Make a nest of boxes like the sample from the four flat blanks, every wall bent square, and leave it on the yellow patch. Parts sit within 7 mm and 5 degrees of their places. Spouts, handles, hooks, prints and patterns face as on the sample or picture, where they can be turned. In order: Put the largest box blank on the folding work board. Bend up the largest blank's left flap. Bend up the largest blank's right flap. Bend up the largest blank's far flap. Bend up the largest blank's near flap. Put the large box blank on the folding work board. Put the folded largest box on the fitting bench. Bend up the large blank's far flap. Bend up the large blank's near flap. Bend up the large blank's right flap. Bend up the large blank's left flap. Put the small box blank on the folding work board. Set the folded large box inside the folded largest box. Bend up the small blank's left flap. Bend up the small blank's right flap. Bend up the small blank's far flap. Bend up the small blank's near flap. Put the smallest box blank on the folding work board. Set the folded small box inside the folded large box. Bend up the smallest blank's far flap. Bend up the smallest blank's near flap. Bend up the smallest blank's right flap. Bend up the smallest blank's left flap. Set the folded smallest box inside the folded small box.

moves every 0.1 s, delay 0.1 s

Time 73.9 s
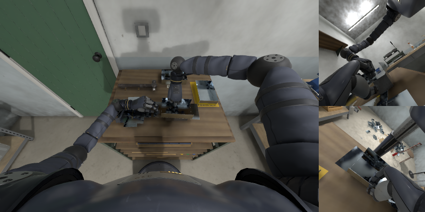C557 R524631343500598522497521402001t516537624i522553624m507553624r490543555l478542551e580553313 L493634330585552494448585503024t515473624i524434625m507433625r490460566l479461559e411621265 E500556

R500497499500501501500t500497499i499504500m500504500 L520502497501500499500t500496500i500504500m500504500e509503503
R500486500497505504500t500490500i500511501m500511501r500498504l501498502 L511498499500500498500t500496500i500504500m500504500
R501474501494509507500t500490500i502509501r500499503l500499503 L504495500500500497500t500496500i500504500m500504500
R503468502491512509500t499494501i502507501r500498507l501498505 L500492500500500496500t500501500i500504500m500504500
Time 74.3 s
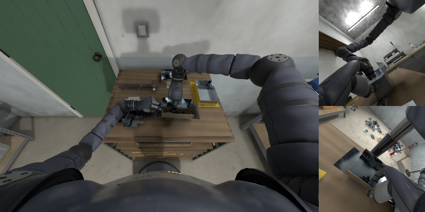C557 R524627343497598519491519402016t516531624i521561625m507562625r490542557l478541552e582552313 L500634330586551494449586503014t515468624i524439625m507439625r490460566l479461559e415622267 E500556

R506468500489514512500r500499504 L500493499500500496500i500505500m500504500
R509475498487516514500i501502500m499501500l500500502 L500495500i500505500m500504500
R514485495486518515500t500502500i501501500r500500504l500500504 L500498500t500501500i500505500m500505500
R520496493485519516500t501507499i500498500m499498500l500500503e532514483 Li500505500m500505500
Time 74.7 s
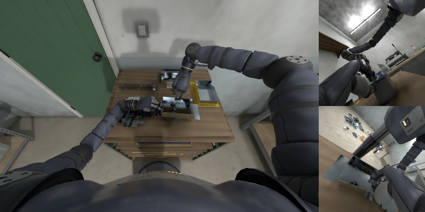C557 R527615342481598504468498405024t515527624i523566625m507566625r490541562l478540556e590552310 L501631330588547494453588503010t515469624i524445625m507444625r490460566l479461559e416623266 E500556

R526503491485520516500t500502500i500498500m500498500 Li500505500m500505500
R529507489485520516500t501507498i500497499m500497499 Lt501491498i499503499m499502499
R529508488485519516500t500498500i501500500m500500501 L500500500500500501500t503475491i497509495m499508494r500499498l500500498
R529509488485519516500 L500505500500500508500t505462482i495515491m498514490r500500497
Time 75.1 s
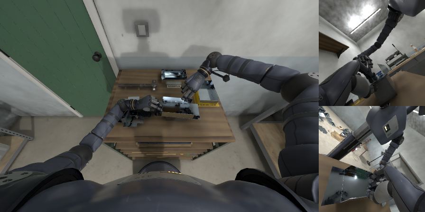C557 R537615337458590492446468422015t516533623i523563625m506563624r490541566l478540559e605558300 L500631330588547494453588503004t515467624i524448626m506448625r490460566l479461559e415623266 E500556

R530510488485519516500i500501501m500501501 L501510500501500516500t504466482i495519489m498518488l501500497
R530510487485520516500 L501509499501500523500t503469484m497520488r500500497
R530510487485520516500 L501504499502500528500i493519490r500500497l501499498
R529510487486519516500 L503501499502500533500l501499498e474469526
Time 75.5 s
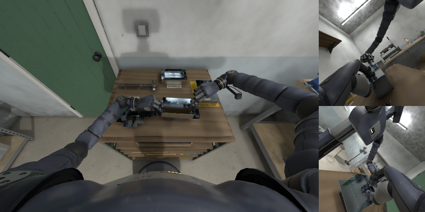C557 R549618332434575490438439450020t515529624i524564626m506564626r490541566l478540559e617567287 L501633330576565495435576504001t516462622i523448625m507445624r490460562l479461556e411620269 E500556

R528512488486519516500 L503502499502500537500r500500497l500500498
R524516489485519516500 L503502500502500538500l500500498
R518522491485519516500 L504503500502500539500i496518491m498517490r500499497l500500498
R507530494487517514500 L504503500502500540500
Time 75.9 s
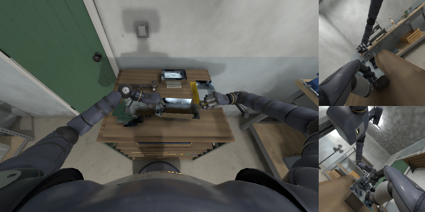C557 R559624327417555497446417483020t515529624i524564626m506564626r490541566l478540559e624574274 L502632330537593497408537507000t516463623i523448624m507448623r490460559l479460553e403608282 E500556

R496533498489514511500 L503504500503500539500i496517492m498516491r500499498l500499498
R485522501494508507500 L503505501503499538500t503467483r500499499
R478508502 L503505501503499536500
R475501502 L502504500502500531500t503465482i496512494r500499499l500499499
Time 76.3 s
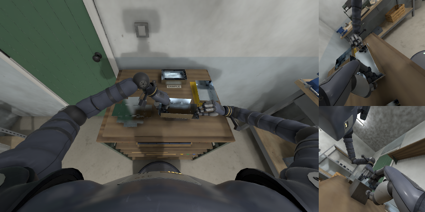C557 R556634326410543506458410503020t515529624i524564626m506564626r490541566l478540559e622584270 L502632330488599501401488506000t516465623i523452623m506450623r490459557l478459551e412595299 E500556

R476501501500500500500 L501504500501500525500
R485501501 L500503499501500516500i496510495r499499499
Lt502464481i495508496m498512492
hold
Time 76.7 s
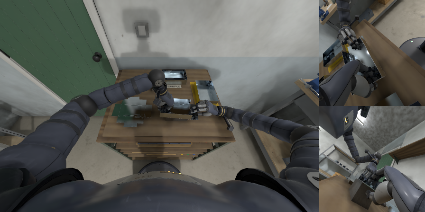C557 R548635327410542506458409503020t515529624i524564626m506564626r490541566l478540559e620586271 L503632330463593503407463505000t516465623i523453622m506450622r490458556l478458551e424589307 E500556

R500499500 Li498511494m499512493r500499500
Rt500503501i500495500m500495500 Lt501473488i500510496m498509496
R496500499500502500500t500504501m500494500 L499500501500500499500t501490497i500503499m500503499r500499500
R492500498500503500500t500505500i500494499m500494499 L499498501500499495500t501501500i499499500m502499500r500501500
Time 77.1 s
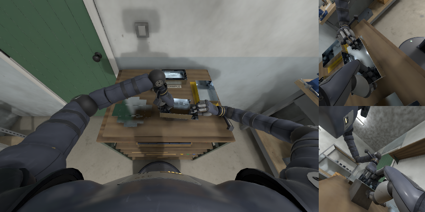C557 R548634327410543506458410503016t515530624i524562626m506562626r490541566l478540559e620586271 L503632330463593503407463506000t515465623i523453622m504450622r490457556l478458551e425589307 E500556

Rt500506500i500494500m500494500 L498498500500500496500t500502500i499497500m502497500r500501500
R497499499t500506500i500495500m500495500 L499498500500500499500t500503500i499496500m501496500
R500499500t500499500i500495500m500495500 Lt500504499i499496500m501495500
R501499500t500508497i499496498m500496497 L501496499500500500500t500507500i500488502m501489502r500501504l501501504
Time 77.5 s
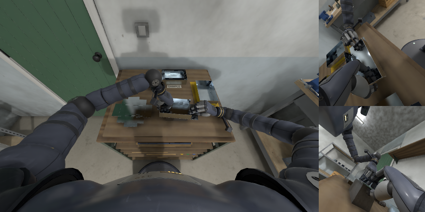C557 R546634326410542508458409504006t515535625i524556626m506556626r490541566l478540559e621586270 L503631330469595503405468505006t515469623i521449622m507447622r490458556l478458551e422590306 E500556

Rt502524490i497489495m499489494r500500498l501500498 L499485500499500494500t500506501i502488503m500489503l500501503
Rt505537481i496484492m499484490r500500497 L497473500499500486500t500502501i502490502m500491502r500501507l501502505
Rt505536480i496481490m498480488l501500497 L494467500499500480500i502495501m499496501r500501505l500501503
R499501500t506534481r500500497 L491468500499500477500i501497500r500501505l500500503
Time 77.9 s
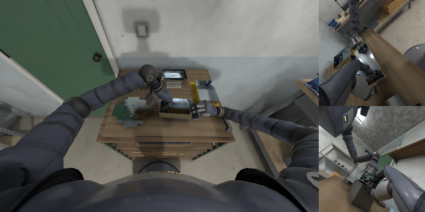C557 R546634326409541508459409503000t514540623i522555625m504555625r490541564l479540557e621586270 L502623330482598502402482506023t515474624i522436625m507435625r490459562l478460555e418589305 E500556

Rr500500497l500500498 L484477500498500474500r500500502l500500503
R500502500499500497500i496482491r500500497l500500498e502494502 L476488499498500473500t500496500i501502500m500503500r500500502l501501503
R499502499498500488500t504533481r500500497l500501498 L462496499499500475500t500491498i500504499m500503499r500500501
R498502499498500478500 L450501499499500478500t500498500i500502500m500502500
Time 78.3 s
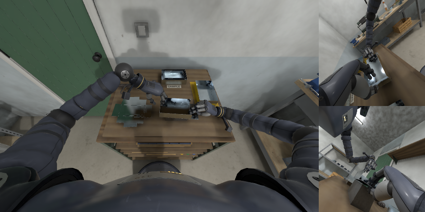C557 R546633326410542508458409504000t516540623i522554625m507556625r490540560l479540555e621585270 L496614330520598499402520506020t515471624i524435625m506436625r490460566l479461559e403594294 E500556

R497502499497500472500r500501497l500501498 L442504498498500479500t500492498i499504499m500503499r500500499
R497502499497500469500 L440506498498500480500t502481493i499509497m499509496r500500497l500499498
R497501500497500466500 L440507499499500481500t500499500i500501500m500501500r500499500l500499500
R497501500496500464500r499501499l500501498 L440509499499500483500t501494498i500503499m500504499r500500499l500500499
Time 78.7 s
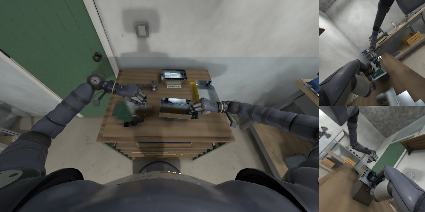C557 R546634326431572507428431506000t516539623i521554624m507556624r490541557l479541552e627574269 L472615329548587498413548505000t516457620i523443623m506443622r490460564l479461558e386599273 E500556

R496502500496500463500 L441511498499499486500t499513504i501494502m501494503r500500502l500500501
R496502500496500462500 L442512498499497490500t499509503m500496502e485495473
R496503501496500462500t503536480i499483492m498484492r500501499e485450534 L443513498500496493500e486493477
R496504501497500462500e475447541 L443513498500496494500e489494481
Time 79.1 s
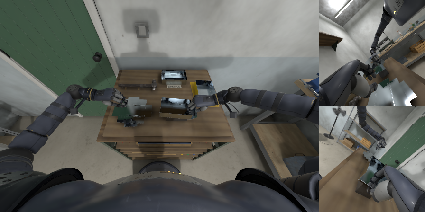C557 R545632326473596502404473509000t516538623i520553624m507552623r490542556l478542551e628559273 L448619328564577500423564502014t515467624i524438625m506438625r490460566l478461559e379598259 E500556

R497504501497500464500i499486494e468454542 L444514498500496494500e492495485
R498504500497500466500i497489496r500501500e465467539 L446514498500495494500e496497490
R499504499497500470500i497491497m500487493e466479534 L454517498500494491500e501504493
R499504500498500476500e470487528 L466522497500493488500e507512496
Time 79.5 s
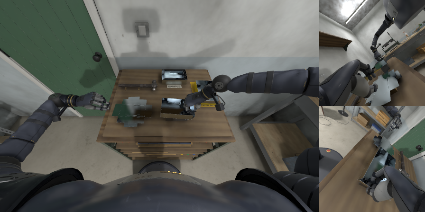C557 R544632326519598498402519509000t516537624i523550622m505551623r490543556l478542551e618541288 L424624327572569506431572497016t515469624i524437625m506438625r490460566l478460559e375596251 E500556

R501504501499500484500e480493518 L484527498501492485500e516523496
L499528500501491484500e525531496
L505519500500494490500e520523498
hold
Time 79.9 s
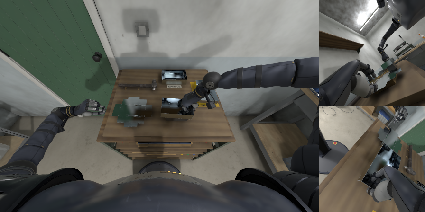C557 R544631327533594497406533509000t516537624i523549623m505551623r490543556l478542551e611538294 L419634327584552516449585491016t515469624i524437625m506438625r490460566l478460559e382605249 E500556

hold
hold
R502503499t502538479
hold
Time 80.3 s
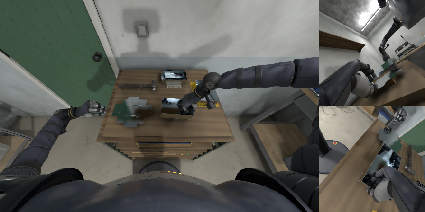C557 R544632327533594497406533509000t516537624i523549623m505551623r490543556l478542551e611539295 L419634327584552517449586490016t515469624i524437625m506438625r490460566l478460559e383607249 E500556

L501501501
hold
L501500501
hold
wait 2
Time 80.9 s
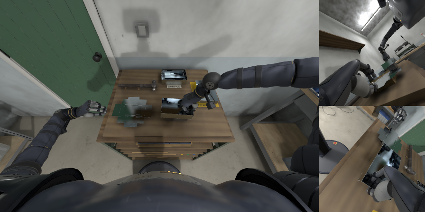C557 R544632327533594497406533509000t516537624i523549623m505551623r490543556l478542551e611538295 L419634327584552517449586490016t515469624i524437625m506438625r490460566l478460559e383607249 E500556

R502504499499500495500 L503508501500500498500
R502505499499500494500e494504506 L507516502501500497500
L510519502501500496500
R502504500499500497500t500530486i498494498m500490495 L513517502500500497500
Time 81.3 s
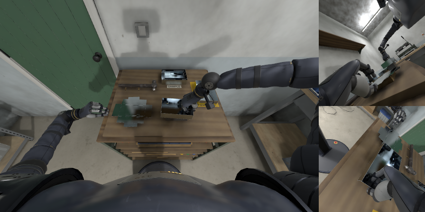C557 R544632327535594497407535509000t516537624i523549623m505551623r490543556l478542551e611539295 L421638328586549517452587491016t515469624i524437625m506438625r490460566l478460559e386609251 E500556

R502501499500500501500t500511496i499498499m500497498 L516511503500500498500
R502498499500500504500t500499500i500501500m500501500 L518505504t500496500i500503500m500504500
R502498500500500503500t500498500i501502500m500502500 L518501504t500495500i500504500
R501498500t500497500i501503500m500504500 L516499503i500504500m500505500
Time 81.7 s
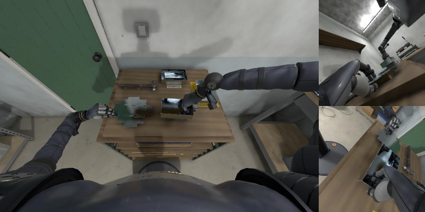C557 R544631326529596497405530509001t515535624i523551623m505552623r490543556l478542551e613541293 L428642329587547517454589491013t515467624i524439625m506439625r490460566l478460559e390613253 E500556

Rt500496500i501504500m500505500 L508498502501499497500t500496500i500504500m500505500
R499496499500498499500t500495500i500508501m501507501r500498503l500498504 L501496500501500494500t500496500i500504500m500505500
R500486499499491501500t500497500i500508502m501507502r500499503l500499503 L499495500501500493500t500501500i500505500m500505500
R500475500497484503500i500507502m501505502r500498506l501498505 L500494500501500494500i500505500m501500500
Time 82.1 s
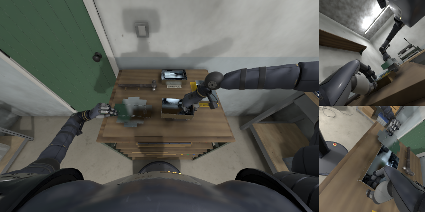C557 R544630326530595498405530507012t515531624i524557623m505559624r490542558l478541553e614541292 L431641330589541518459591492004t515463625i524444625m506445626r490460566l478460559e393615253 E500556

R499470499496478504500m501503501 L501497499501500496500i500505500m500499500
R497470498496474504500i500502501l500500502 L500498500t501491498i499502499m500504498
R493477496496472504500m500501500r500500502l500500502 Lt503475490i497508495m499512494r500500497l501500498
R489486494496472504500r500500502 L499498500t505463481i496515491m498518489
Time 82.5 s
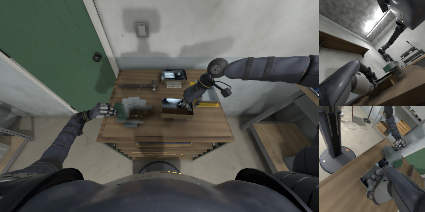C557 R543617326524597502407524473017t515530624i524563625m506563625r490541563l478540556e614539291 L431639330591537518464593493001t515463624i524447625m506447625r490460566l478460559e394615254 E500556

R486494493496472505500r500500502 L500490500500500498500t505462479i496518490m498518489r500500497l501500497
R485498493496472505500r500500502l500500502 L502479500501500495500r500500497
R485501492496472504500 L505466501502500492500t505464480i497517492r500500497l500500498e504506492
R484503491496472504500 L507456501502500489500m498518489r500500497l500500498e513512491
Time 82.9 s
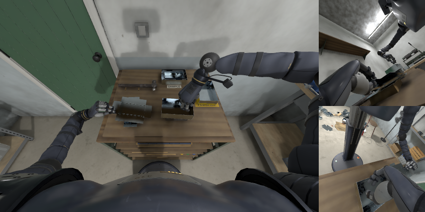C557 R537615323515599505425515435018t515530624i524563625m506563625r490541565l478539559e609541297 L432633330593532519469595494000t515460623i522448624m506448624r490460562l479460556e394616252 E500556

R483503492496473505500l501500501 L510450501503500486500i497517491r500500497l500500498e522517493
R483503492496473505500 L511448502503500484500e528518497
R483504492496472504500 L510453502503500486500t505468481i497520489m498520487r500499497l500499498e528516501
R483503492496473504500 L508462501502500488500t504469482l500499498e524512503
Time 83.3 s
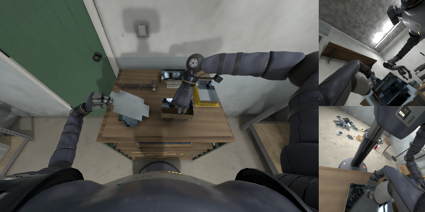C557 R529616319506600504458506410018t515530624i524563625m506563625r490541566l479539560e600545304 L436611331597512519488599498000t515458622i523446625m507447625r490460559l479460554e402622249 E500556

R485503493497476504500 L505478501501500493500e515507502
R488503494497480503500 L502492500501500497500
R493501496498488502500 Lt504469483m499521486r499499499l500499499
hold
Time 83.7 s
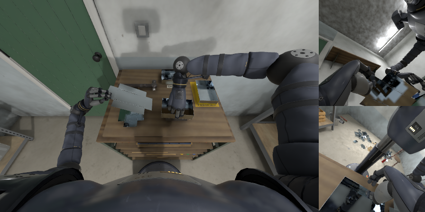C557 R523617316500600500490500401018t515530624i524563625m506563625r490541566l479539560e590547310 L438602331598504519496600500000t515458622i523446625m506447625r490459557l478459552e408625250 E500556

R500500500 L500500500500500499500
L501500500r500498499
R500501500t500499500
R501507500t500504499i500497499m500498499l500500499
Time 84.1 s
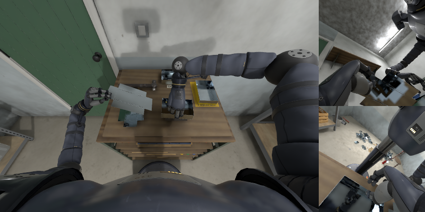C557 R522617316500600500491500400018t515530624i524563625m506563625r490541566l479539560e588548310 L438602331598503519497600499000t515458622i523446625m506447625r490457556l478458551e408625250 E500556

R502514499t500502500i500496500m500497500l500499500
R502517499500499500500t500503500i500495500m500496500l500499500e498505501 Lt503470483
R502516500t500502501i500496500m500497501l500500501
R501510500t500502501i500495500m500496501
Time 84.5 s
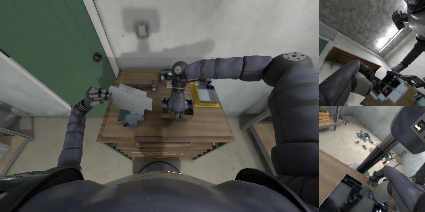C557 R523622316500600500491500400012t515532624i524559625m506560625r490541566l479539560e588550310 L438602331598503519497600499000t515458622i523446625m506447625r490457556l478458551e409625250 E500556

Rt500503500i500495500m500495500 Lt503470484m498522485
Rt500505500i500495500m500494500l500500499
Rt500505500i500495500m500494500
Rt500501500i500498500m500498500
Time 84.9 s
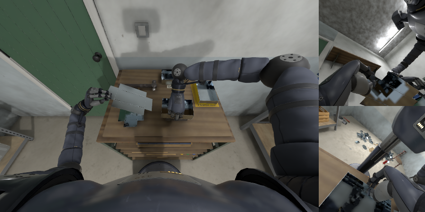C557 R523625316500600500492500400002t515536625i524553626m506554626r490541566l478539560e588551310 L438603331598503519497600499000t515458622i523446625m507447625r490457556l478458551e409625250 E500556

R500499500t501510496i498495497m500496497r500500499
R501491501501501500500t502521491i497491495m499492494r500500497l501500497
R503482504500503500500t503528487i496487494m499489493
R509477513500510500500t503526488r500500497
